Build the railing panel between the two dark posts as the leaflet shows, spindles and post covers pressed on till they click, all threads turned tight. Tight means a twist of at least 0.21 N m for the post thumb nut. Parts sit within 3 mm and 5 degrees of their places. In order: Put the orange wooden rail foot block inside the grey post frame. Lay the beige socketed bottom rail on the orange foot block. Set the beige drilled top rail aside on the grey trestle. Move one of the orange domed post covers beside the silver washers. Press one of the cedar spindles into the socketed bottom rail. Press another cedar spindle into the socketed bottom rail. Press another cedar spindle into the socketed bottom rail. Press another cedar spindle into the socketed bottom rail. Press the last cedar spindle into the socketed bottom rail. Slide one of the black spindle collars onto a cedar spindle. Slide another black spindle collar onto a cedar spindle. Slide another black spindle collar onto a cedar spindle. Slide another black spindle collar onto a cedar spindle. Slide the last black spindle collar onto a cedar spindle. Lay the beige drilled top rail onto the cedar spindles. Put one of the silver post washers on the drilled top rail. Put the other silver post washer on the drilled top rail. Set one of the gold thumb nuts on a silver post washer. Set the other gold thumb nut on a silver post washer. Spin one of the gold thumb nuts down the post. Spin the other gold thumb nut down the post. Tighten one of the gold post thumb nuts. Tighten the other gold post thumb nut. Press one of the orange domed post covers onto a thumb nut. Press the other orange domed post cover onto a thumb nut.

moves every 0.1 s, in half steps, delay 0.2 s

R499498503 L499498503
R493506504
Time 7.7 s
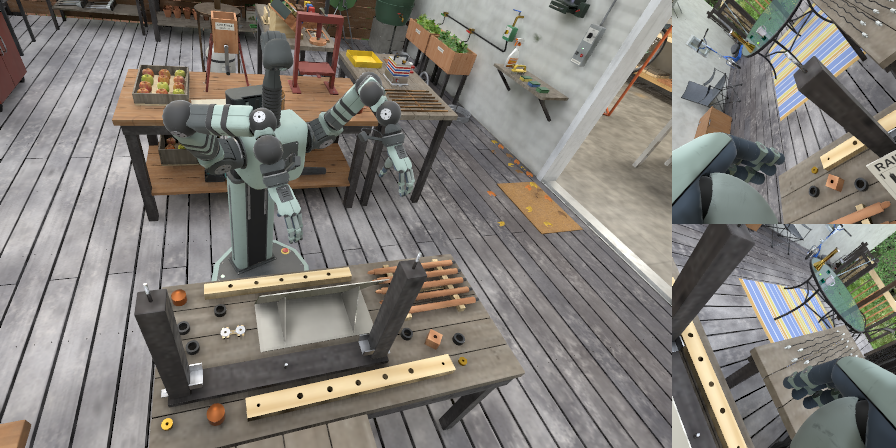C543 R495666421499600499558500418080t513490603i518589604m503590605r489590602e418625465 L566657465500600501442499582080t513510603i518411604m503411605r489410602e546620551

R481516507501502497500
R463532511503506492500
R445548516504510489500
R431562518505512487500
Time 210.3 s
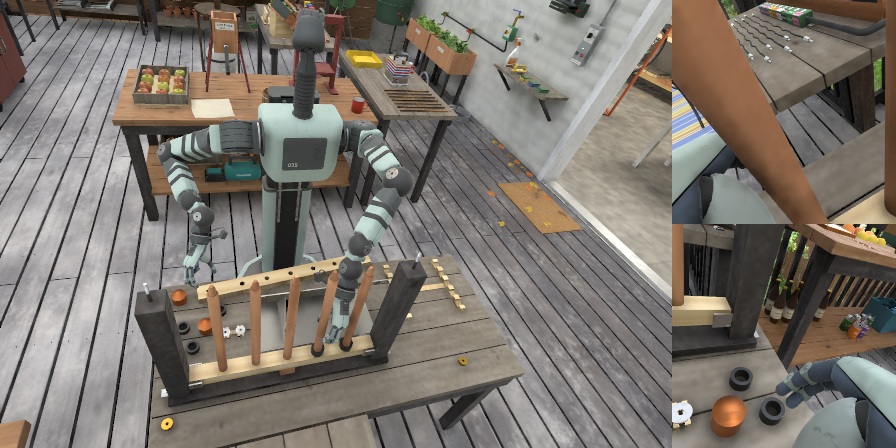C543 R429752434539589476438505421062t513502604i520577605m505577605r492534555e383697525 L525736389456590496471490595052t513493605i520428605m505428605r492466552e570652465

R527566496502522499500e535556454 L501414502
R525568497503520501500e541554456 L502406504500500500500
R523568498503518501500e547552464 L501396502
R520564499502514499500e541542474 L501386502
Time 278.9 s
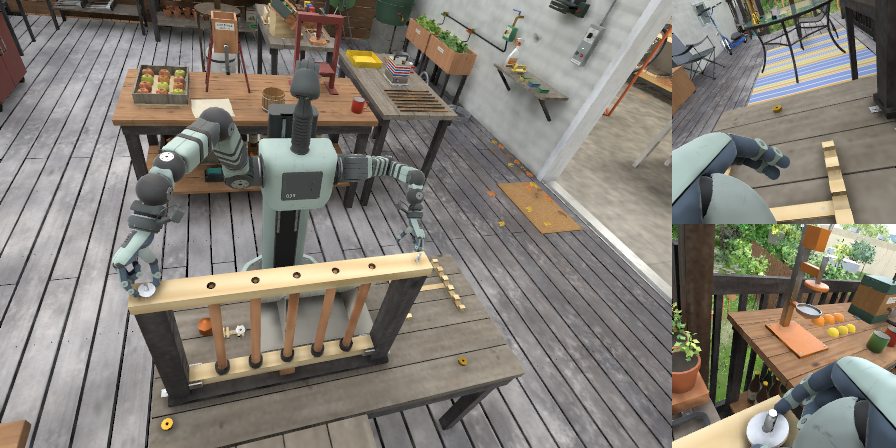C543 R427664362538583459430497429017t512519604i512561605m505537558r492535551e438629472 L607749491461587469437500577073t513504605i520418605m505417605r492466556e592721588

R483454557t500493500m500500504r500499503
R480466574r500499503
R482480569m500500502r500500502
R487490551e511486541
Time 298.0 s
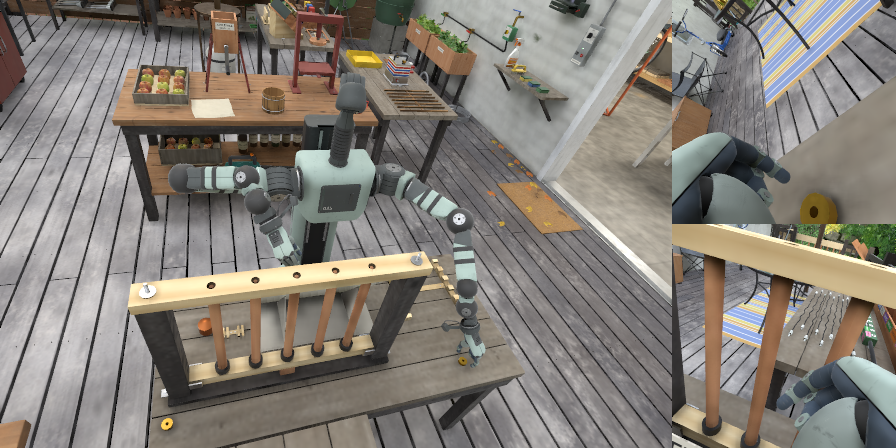C543 R502698417557581509518498402028t513511605i513567605m505536562r492534555e412678468 L657784398499600500444499583032t513492605i513430606m505463563r492466556e637693475

R412582507500512500500e488604571
R416582510498514501500
R416584514499516503500e503578588
R418582520500518504500e508560594
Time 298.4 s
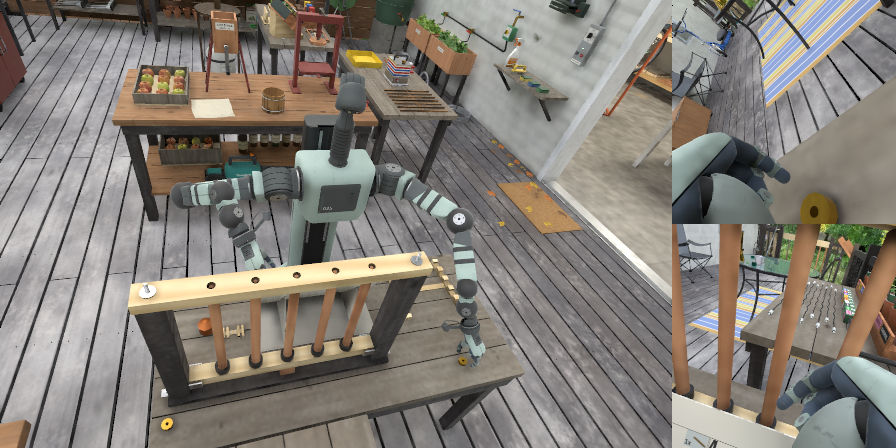C543 R483715417560580505512497401028t513511605i513567605m505536562r492534555e407704481 L657784398499600501444499583032t513492605i513430606m505463563r492466556e637693475

R417582527500520509500e512542599 L501500502
R418578533501522511500e520536595
R422570540503522512500e521520592
R429560541504520513500e521510579
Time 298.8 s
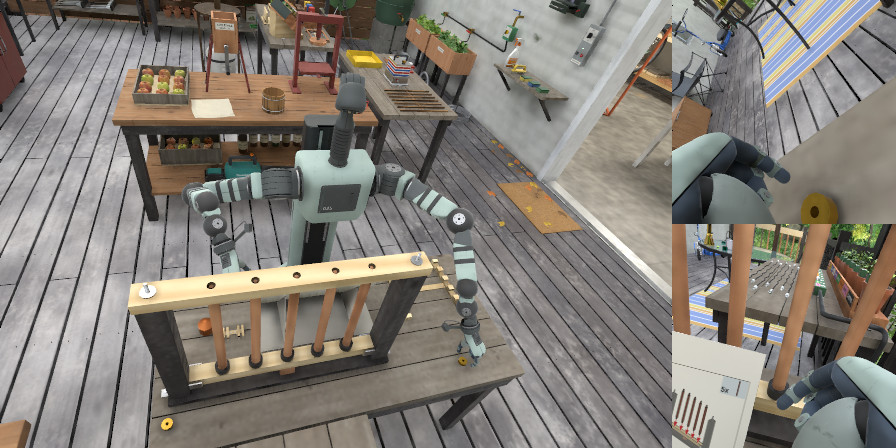C543 R465733420558582497500497400028t513511605i513567605m505536562r492534555e409718501 L657784398499600500444499583032t513492605i513430606m505463563r492466556e637694475

R448542534503516512500e517506558 L502500504
R465526524504512507500e512506534
R484512512 L501500502
hold
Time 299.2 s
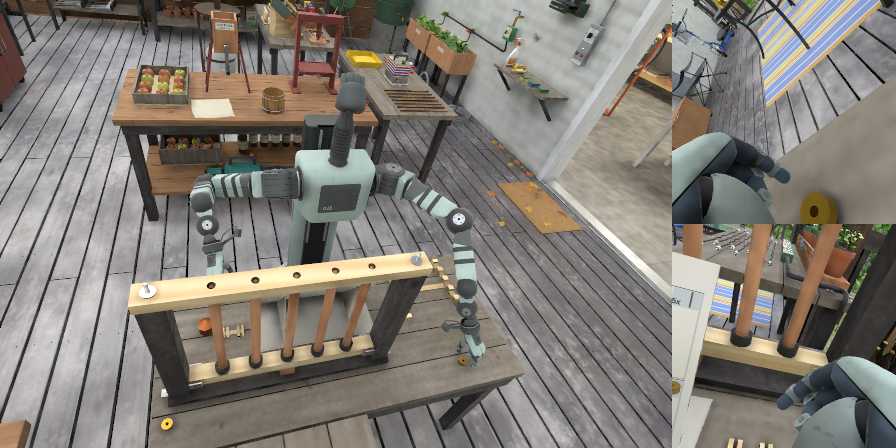C543 R450746428550586492486499401028t513511605i513567605m505536562r492534555e413721518 L657784398499600500444499583032t513492605i513430606m505463563r492466556e636694475

hold
hold
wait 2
R504498503
hold
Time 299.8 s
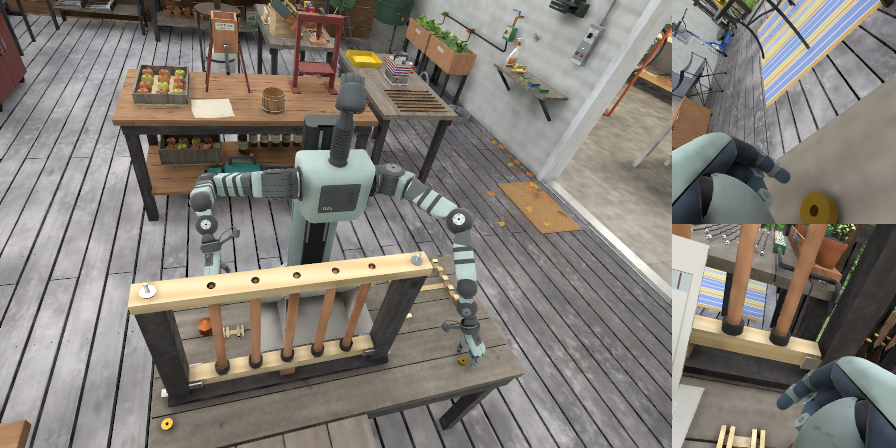C543 R448748429549587491483500401028t513511605i513567605m505536562r492534555e414722520 L657785398499600500444499583032t513492605i513430606m505463563r492466556e636694475

hold
hold
L499504503t500496500i500503500
L499512503500498500500t500493500i500506500
L501522502t500490500i500510500
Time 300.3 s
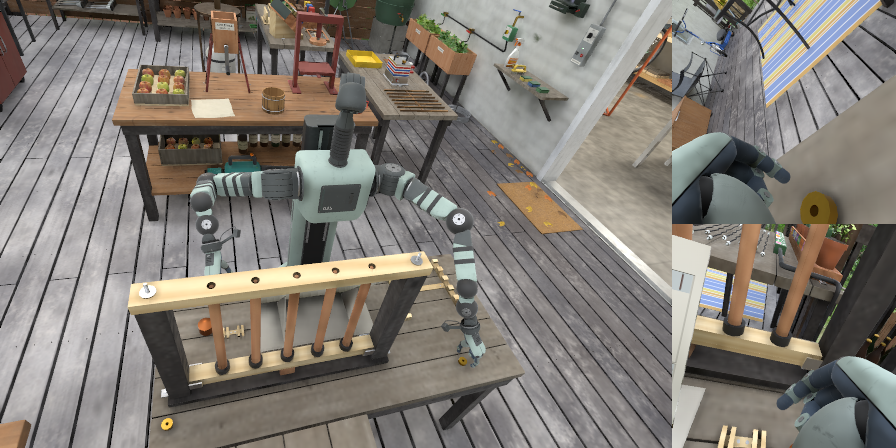C543 R449748429549587491483499401028t513511605i513567605m505536562r492534555e414722520 L657785398499600500444499583032t513492605i513430606m505463563r492466556e637694475

L501526502t500489500i500511500
L501524502
L501516502498500501500t500496499i500506499m500500499r500500499
L500508504t501491498i501509498m500500497r500500497
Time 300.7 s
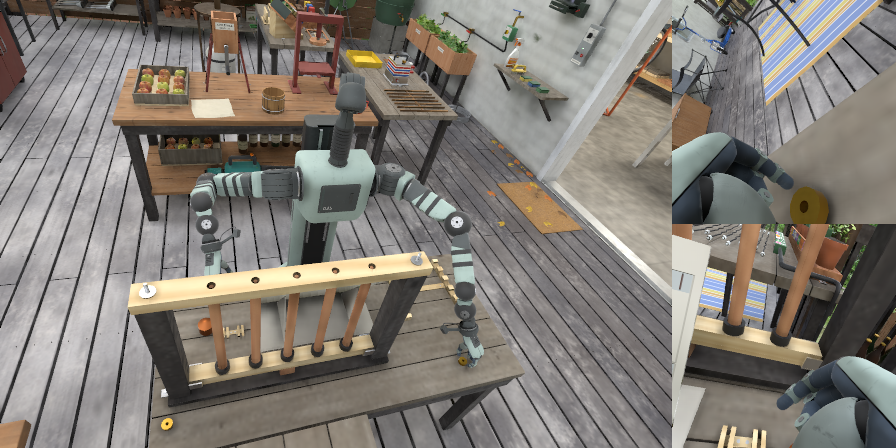C543 R449748429549587491483500401028t513511605i513567605m505536562r492534555e414722520 L657788398499600501443499582021t513484605i513437606m505463563r492466556e635697474

L500504504t501486496i502514496
Lm500500497
Lt501486496i502514496m500500497r500500498
Lr500500498
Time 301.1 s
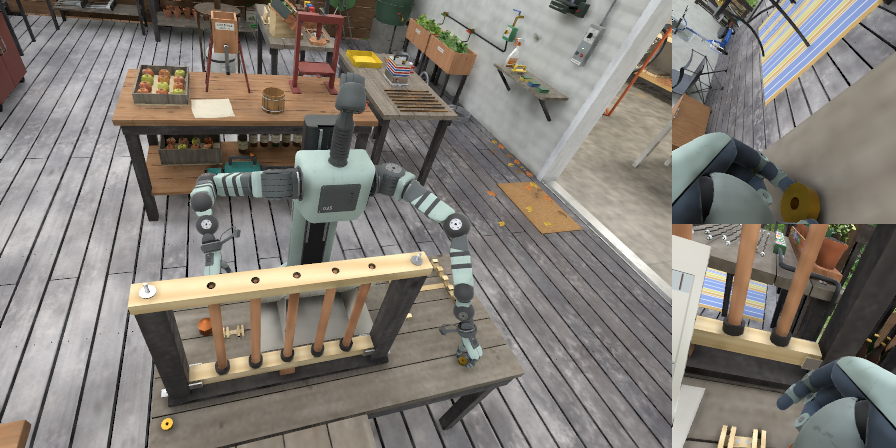C543 R449748429549587491483499401028t513511605i513567605m505536562r492534555e414722520 L657791398499600500443499582015t513480604i513442605m505463561r492466554e635698474

Lm500500497r500500498
Lr500500498
hold
L501500502m500500498r500500498
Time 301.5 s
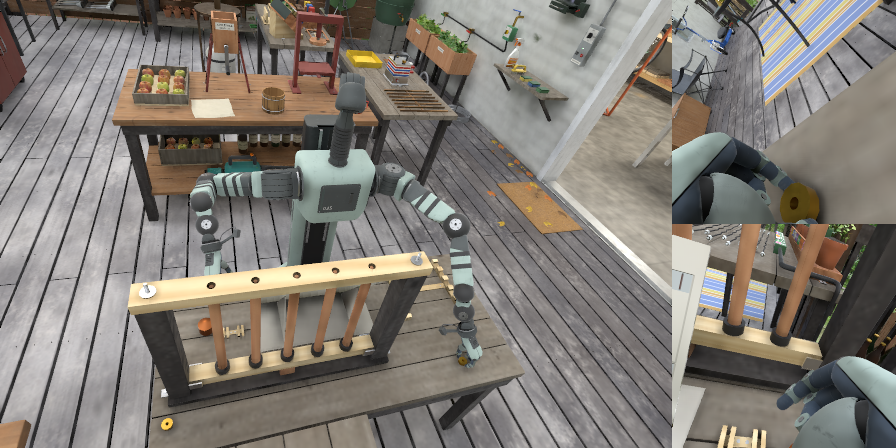C543 R449748429549587491483500401028t513511605i513567605m505536562r492534555e414722520 L657791398499600500443499582014t512479604i513443605m505463557r492466551e635698473

L501490502
L501476502t502486497m500500498r500499498
L496450502
L492426502501502502500m500499498
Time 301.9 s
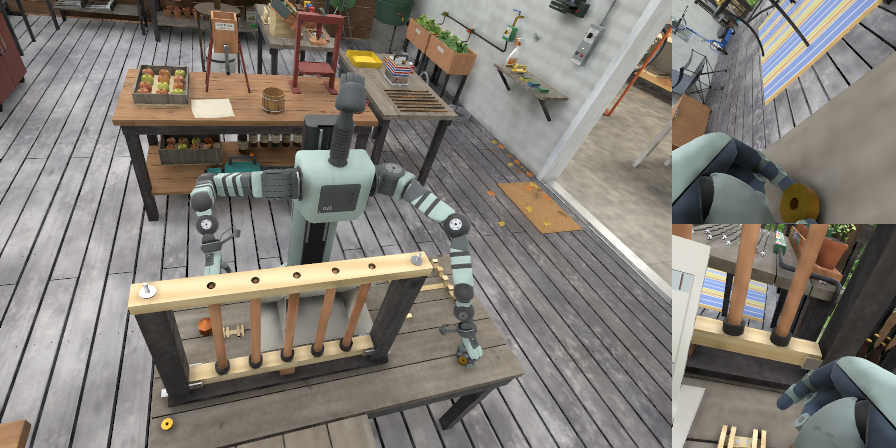C543 R449748429549587491483500401028t513511605i513567605m505536562r492534555e414722520 L657790398499600500443499582014t512479604i513443605m505463555r492466549e635698474

L484404503504508503500
L472394507504512505500t503486497r500499499e515434526
L461390510504514505500
L452390512505516506500
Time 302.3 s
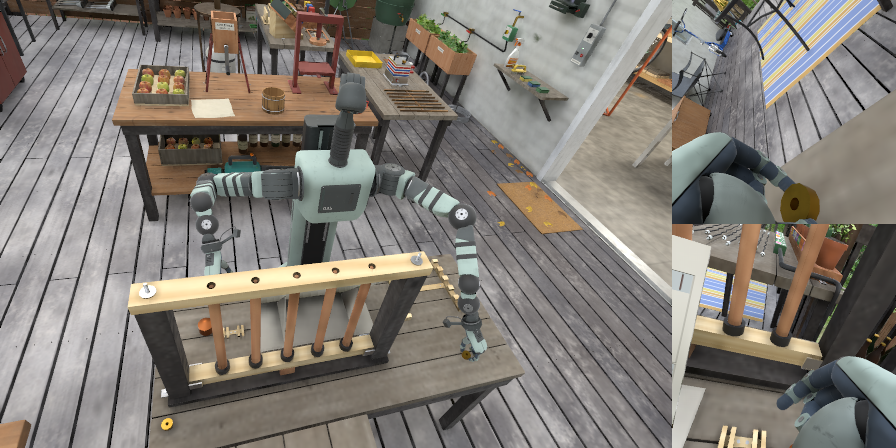C543 R449748429549587491483500401028t513511605i513567605m505536562r492534555e414722520 L655777398498600501445498584014t512479604i513443605m505462553r492465548e638688477

L446392513505516506500
L443394515504516505500
L439394516504516505500
L440396518504516505500
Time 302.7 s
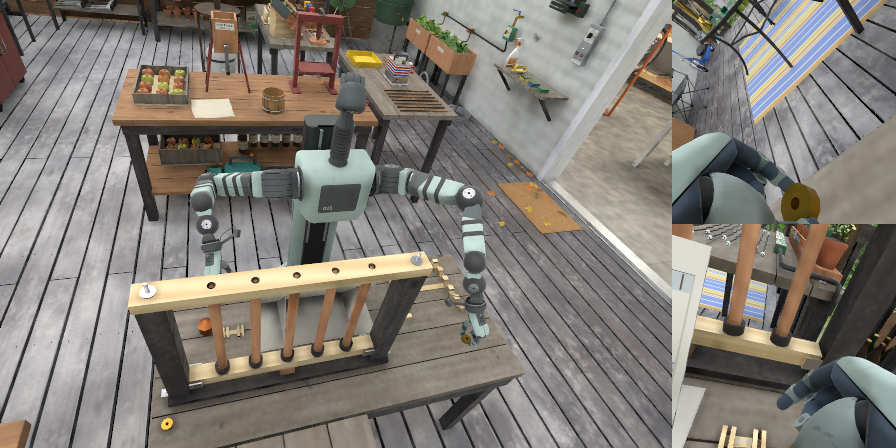C543 R449748429549587491483500401028t513511605i513567605m505536562r492534555e414722520 L646754401495600505455493589014t513479604i513443605m505462553r492464547e640673483

L437396517504516505500e488452521
L437396517502516504500
L440396518501516502500
L440394518501516502500
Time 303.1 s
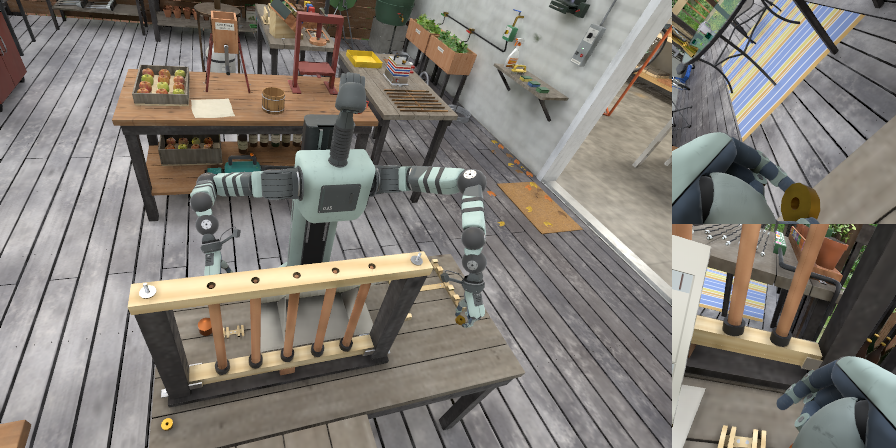C543 R449748429549587491483500401028t513511605i513567605m505536562r492534555e414722520 L633732404493599508466490593014t513479604i513443605m505462553r492464547e638661489

L439396521501516502500
L439396521500516500500
L438396524500516500500
L437398526498514501500
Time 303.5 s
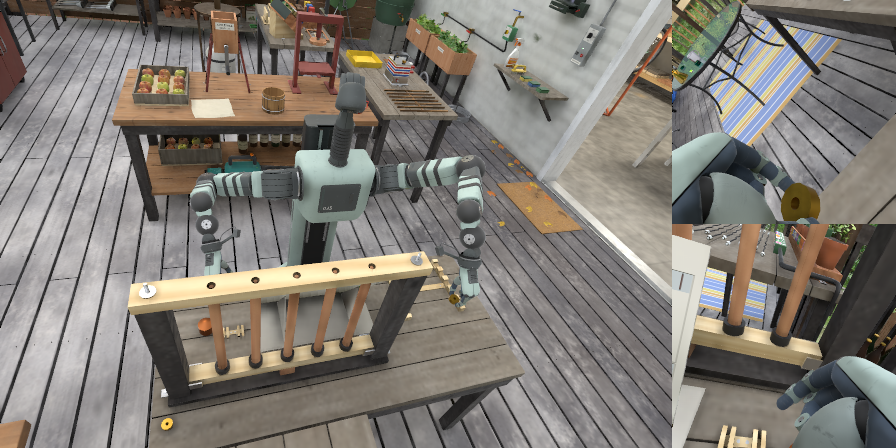C543 R449748429549587491483500401028t513511605i513567605m505536562r492534555e414722520 L620710408493599509477489597014t513479604i513443605m505462553r492464547e633651493

L437400531497514499500
L436402533497514499500e464460518
L432402533497514499500e461462517
L432404533496512497500e454462516
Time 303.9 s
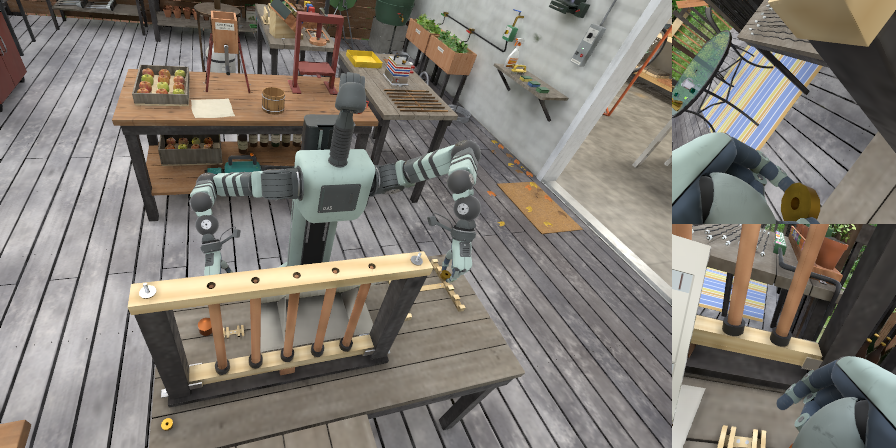C543 R449748429549587491483500401028t513511605i513567605m505536562r492534555e414722520 L607689413494599509487490599014t513479604i513443605m505462553r492464547e626641498

L427406529496512497500e445460516
L425410523495514498500
L425418505492516497500
L429430486492514497500
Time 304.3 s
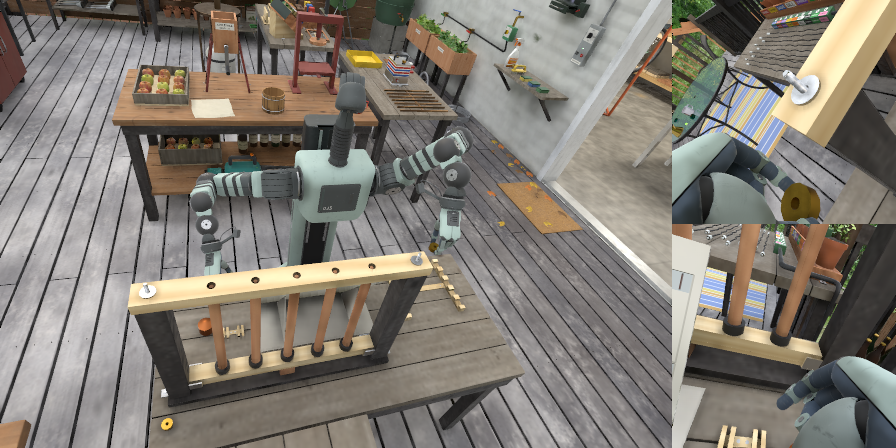C543 R449748429549587491483500401028t513511605i513567605m505536562r492534555e414722520 L592669419497600507496493600014t513479604i513443605m505462553r492464547e617633501

L445454460495512498500
L468478442495510498500
L493500435
L508512438
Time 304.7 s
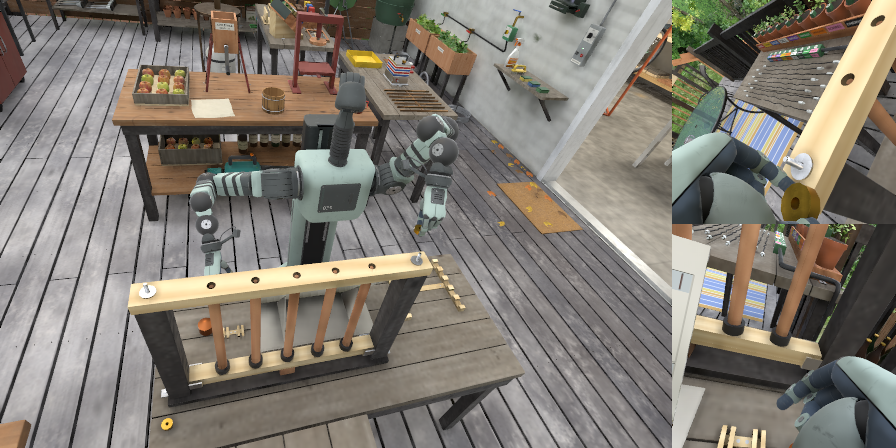C543 R449748429549587491483499401028t513511605i513567605m505536562r492534555e414722520 L579656418499600503506498600014t513479604i513443605m505462553r492464547e602627499

L513514454
L509510473
L505504491
hold
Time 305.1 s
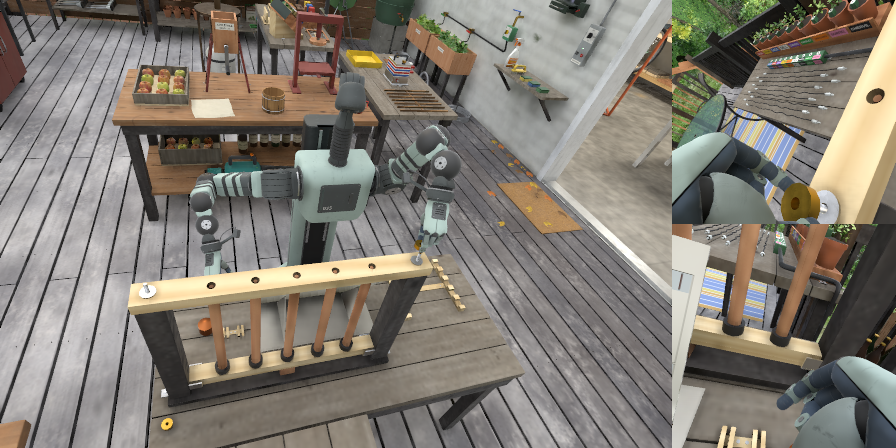C543 R449748429549587491483500401028t513511605i513567605m505536562r492534555e414722520 L577656403500600501509499600014t513479604i513443605m505462553r492464547e595630489

hold
hold
L503498501
hold
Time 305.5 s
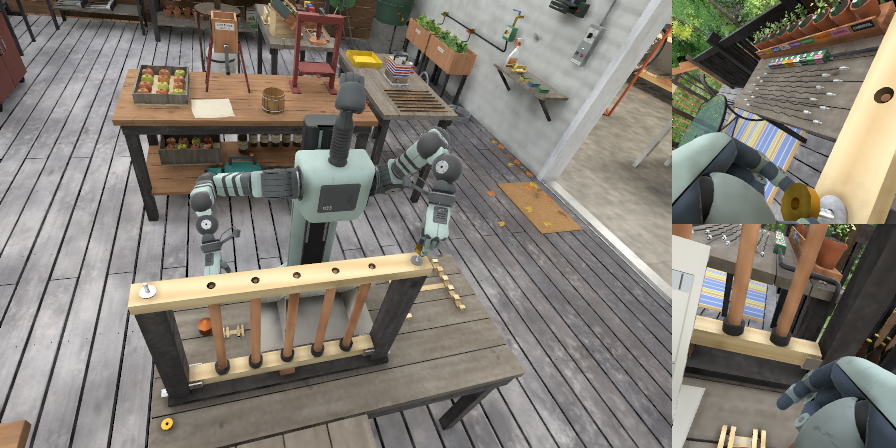C543 R449748429549587491483499401028t513511605i513567605m505536562r492534555e414722520 L577657402500600501509499600014t513479604i513443605m505462553r492464547e595630488

L502502504
L502506504
L504508503
L504510503
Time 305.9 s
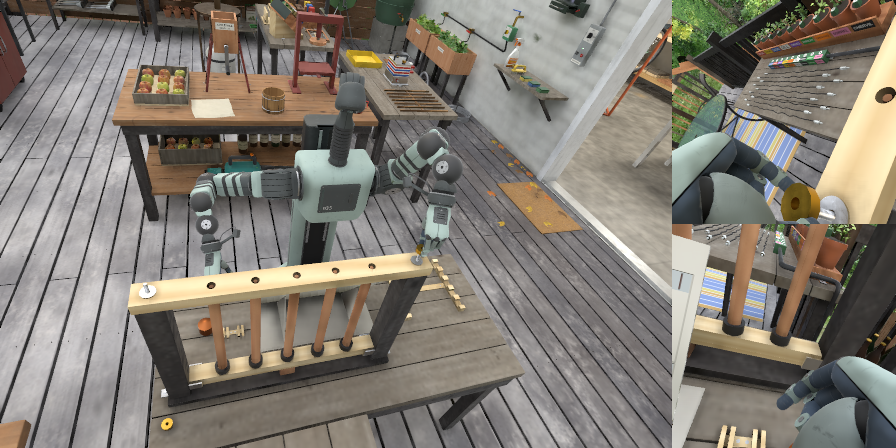C543 R449748429549587491483500401028t513511605i513567605m505536562r492534555e414722520 L578657402500600501509499600014t513479604i513443605m505462553r492464547e595630488

L504512503
L502512504
L501510502
L501510502
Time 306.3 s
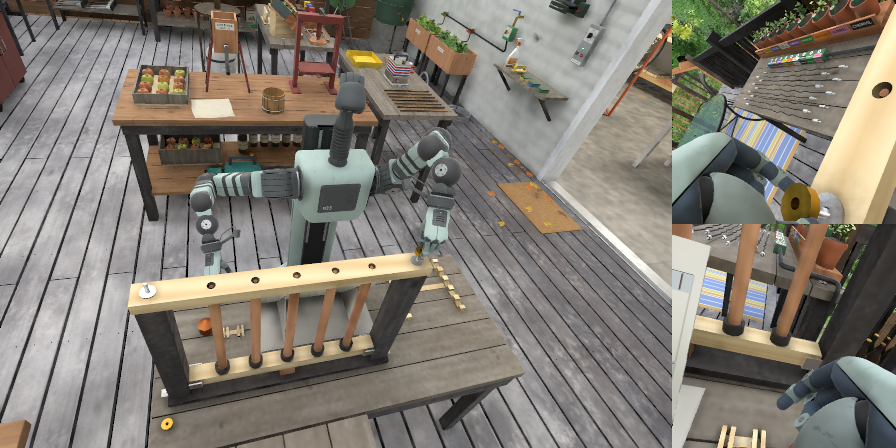C543 R449748429549587491483500401028t513511605i513567605m505536562r492534555e414722520 L578659402500600501509499600014t513479604i513443605m505462553r492464547e597631488

L502510504
L502510504
L502510504
L502510504
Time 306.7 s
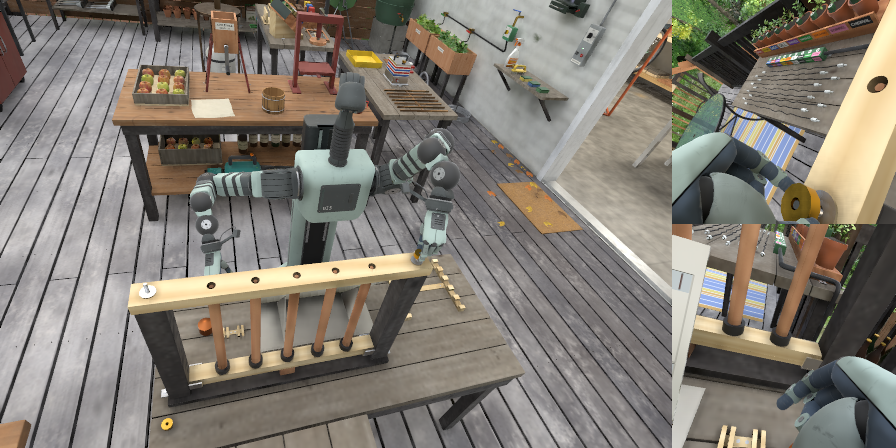C543 R449748429549587491483500401028t513511605i513567605m505536562r492534555e414722520 L578662402500600501509499600014t513479604i513443605m505462553r492464547e599631488

L502508504
hold
L501498502
hold
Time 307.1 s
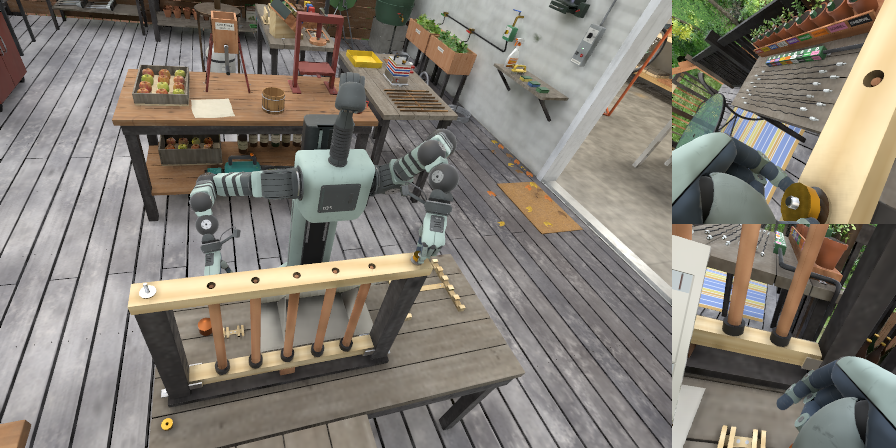C543 R449748429549587491484499401028t513511605i513567605m505536562r492534555e414722520 L578664402500600500509500600014t513479604i513443605m505462553r492464547e601631489

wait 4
Lt501492498i501507498
L501496502t500499500i500501500
Lt500501500i500499500
L502492504
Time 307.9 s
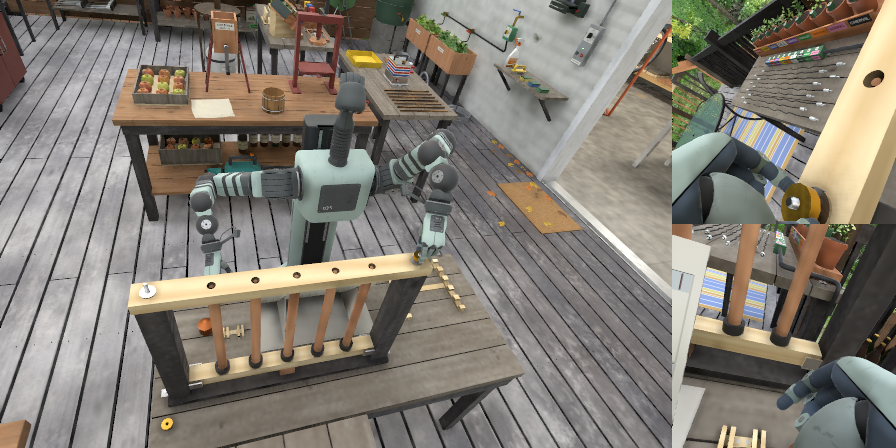C543 R449748429549587491483500401028t513511605i513567605m505536562r492534555e414722520 L578664402500600501509499600014t513480604i513443605m505462553r492464547e600631489

L501482506t501500500i500499500
L501470511t500501500i500499500
L495460527t500504500i500496500
L491456549t500506500i500493500m500501504r500501504
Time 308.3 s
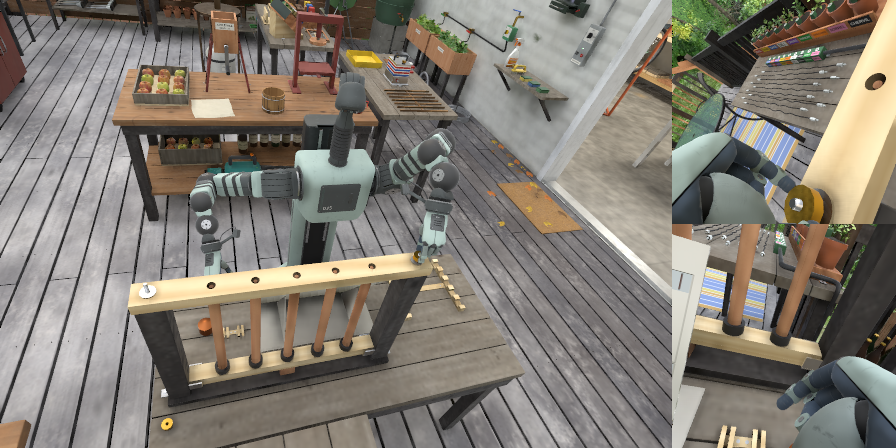C543 R449748429549587491483500401028t513511605i513567605m505536562r492534555e414722520 L578663402499600501509499600017t513482605i513441605m505462553r492464547e599631489

L491468578499500503500m500502506r500502505
L499490598499498507500t500503500m500501507r500502506
L520522601497494512500m500500506r500501505
L542546591495490518500m500500504
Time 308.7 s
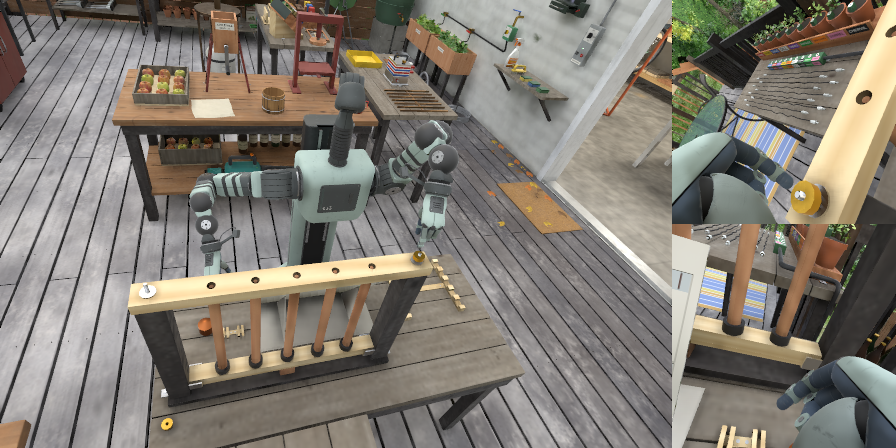C543 R448748429549587491484500401028t513511605i513567605m505536562r492534555e414722520 L576655411499600501509500600024t513486605i513435605m505463556r492465550e599627496

L564568571495490522500
L574580555495488522500
L580590546495488522500
L580592541494488521500e601602547
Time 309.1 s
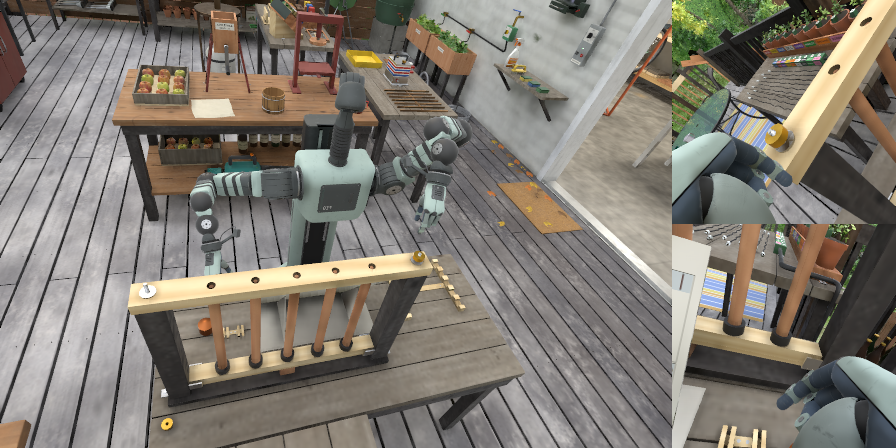C543 R449748429549587491484500401028t513511605i513567605m505536562r492534555e414722520 L581661428490599497504503600026t513487605i513434605m505463561r492466555e623634511

L579594539494486521500e590618543
L577594540494484519500e576624550
L576594543494484519500
L572594547494482516500
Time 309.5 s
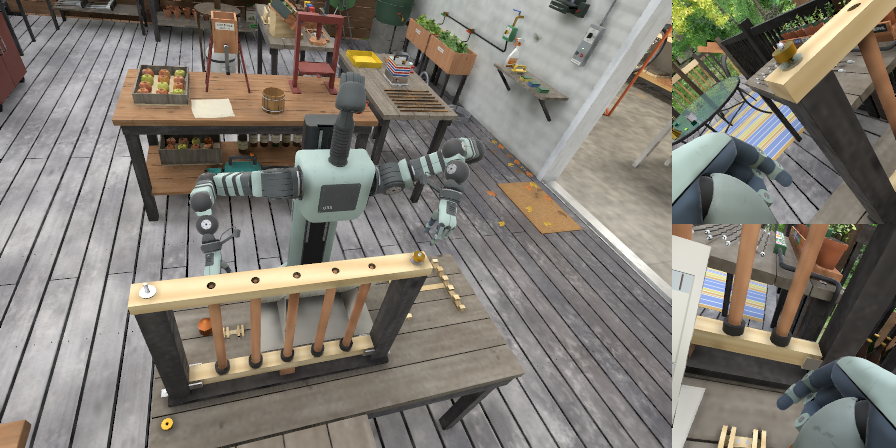C543 R449748429549587491483500401028t513511605i513567605m505536562r492534555e414722520 L599682437473596491492508599026t513487605i513434605m505464562r492466555e645655521

L568596549494482516500
L565596551494482516500
L563598552496480515500e490636571
L559598553500478513500e472618580
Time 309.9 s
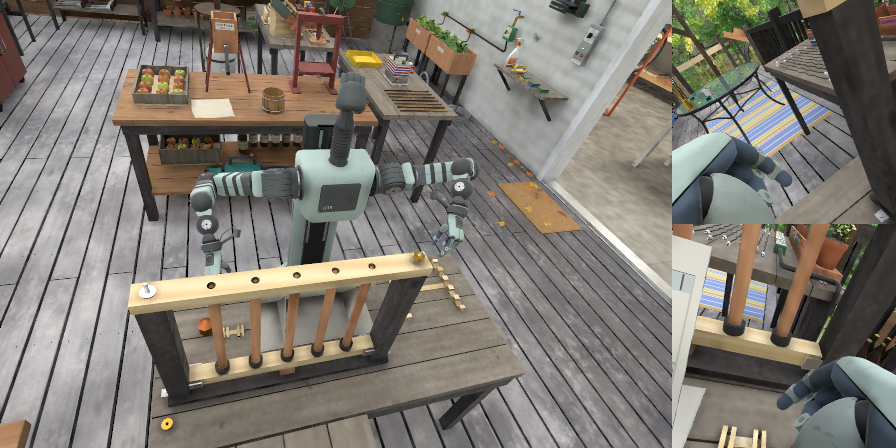C543 R449748429549587491484500401028t513511605i513567605m505536562r492534555e414722520 L612699445464592483480510598026t513487605i513434605m505464562r492466555e654682535

L557598557501476511500e458598583
L554596560502476508500e446582586
L552594566504474507500e436560589
L548590572507472505500e430546585
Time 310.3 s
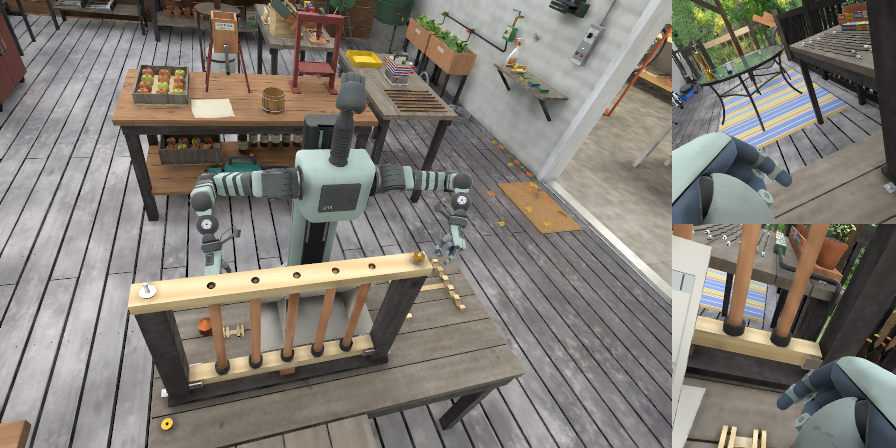C543 R449748429549587491483499401028t513511605i513567605m505536562r492534555e414722520 L626722457457587474463509592026t513487605i513434605m505464562r492466555e649708551

L542578577508472503500e429538577
L537566576508474503500e432516571
L527548560508480503500e448500554
L517530540507486501500e467500532
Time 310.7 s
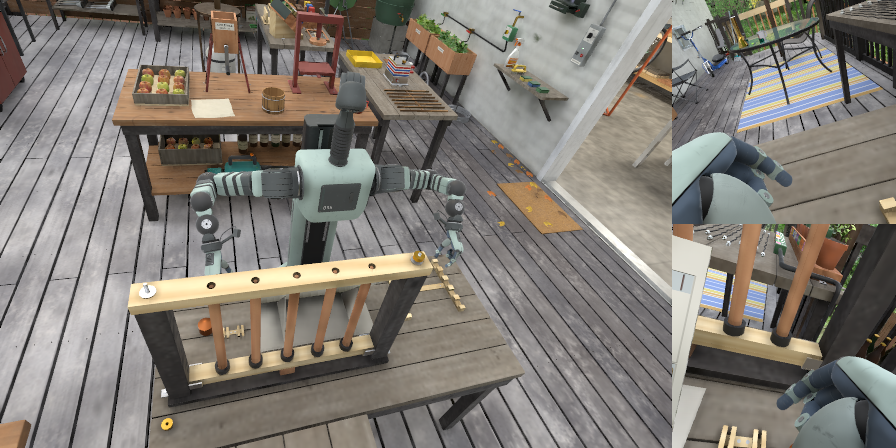C543 R449747429549587491483499401028t513511605i513567605m505536562r492534555e414722520 L637740471459586469445504584026t513487605i513434605m505464562r492466555e635719569

L508514521
hold
L500500500
hold
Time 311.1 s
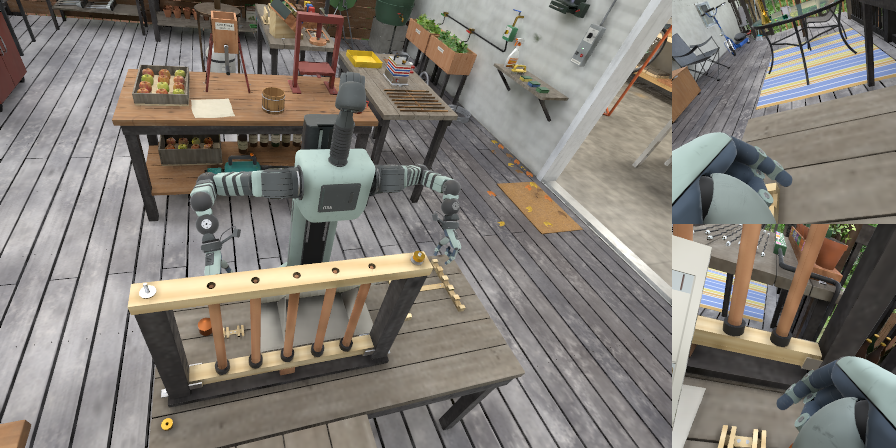C543 R449748429549587491484499401028t513511605i513567605m505536562r492534555e414722520 L641748481461587468437500577026t513487605i513434605m505464562r492466555e626720577

hold
hold
L501500497
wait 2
L502500499
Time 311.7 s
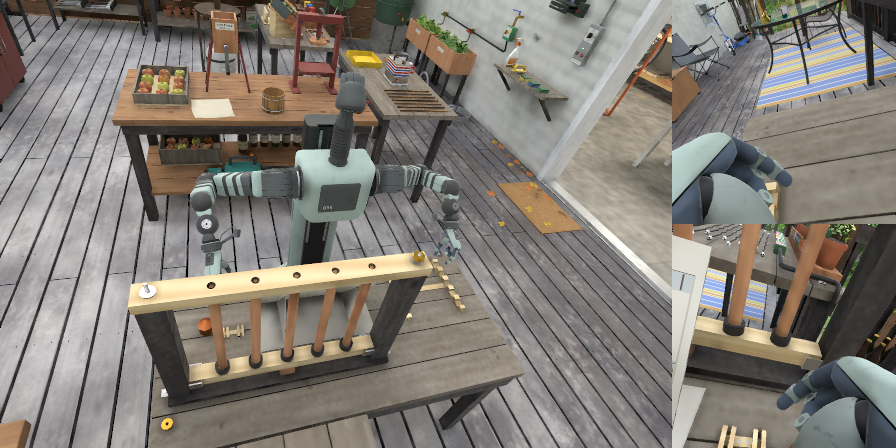C543 R449748429549587491483499401028t513511605i513567605m505536562r492534555e414722520 L641748480461587469437500577026t513487605i513434605m505464562r492466555e627720577

hold
L500500500
B500497502
B499488508
B497474516
B495461524
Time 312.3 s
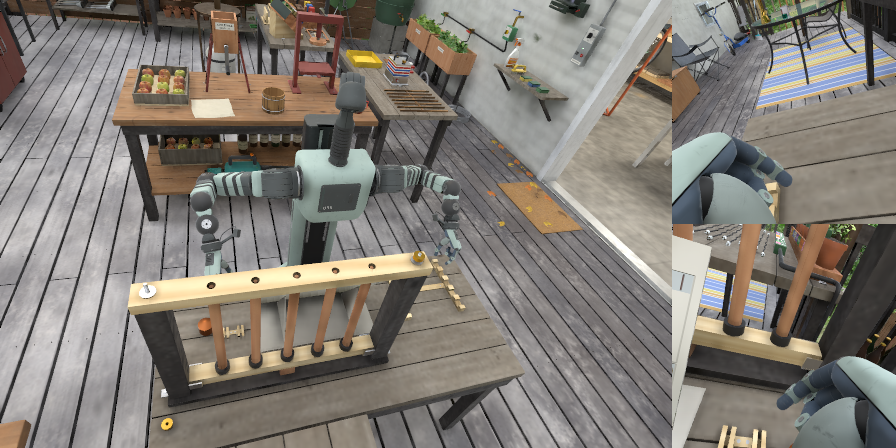C543 R449747429549587491484499401028t513511605i513567605m505536562r492534555e414722520 L641748480461587468437500577026t513487605i513434605m505464562r492466555e626720577

B495450530
B495442535
B494437539
B494435541
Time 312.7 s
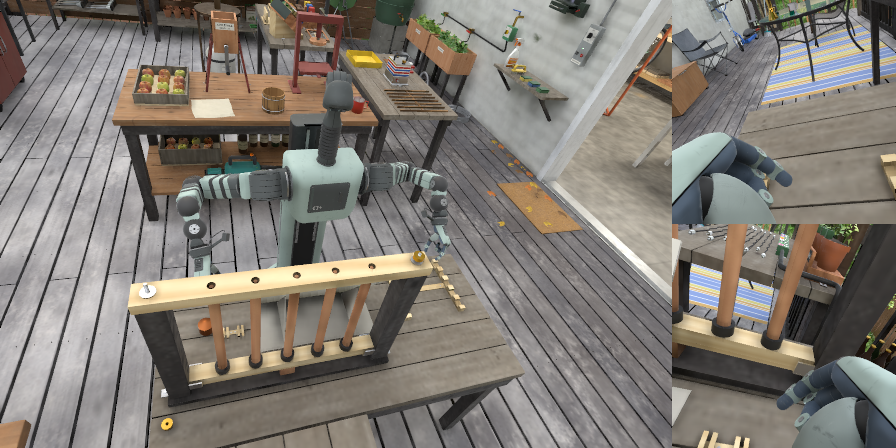C543 R441747422549587494490499401028t513511605i513567605m505536562r492534555e400722511 L629748486463587466432500573026t513487605i513434605m505464562r492466555e609720581

B495437539
B495442536
B495450531
B496461525
